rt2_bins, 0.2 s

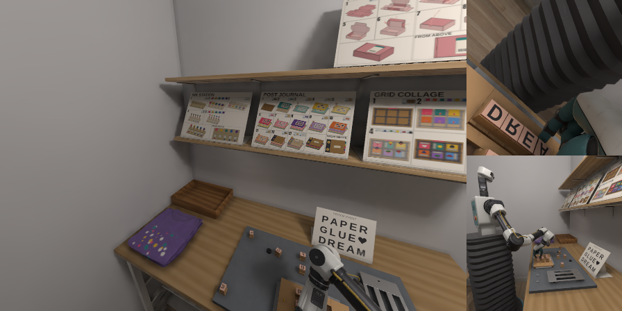R 280 -332 59, 13 16 -98, -75 66 0, 12, tips 15 28 124, 16 66 125, 7 45 63, -10 43 56, -22 42 51. Base. Camera 80 -30 757, 90 -24 -37, -26 -96 0

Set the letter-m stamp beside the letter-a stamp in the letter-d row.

0 128 129 137 128 129 127 218 128 127 128 128 129 128 128 128 129 128 128 129 128 128 128 128 128 128
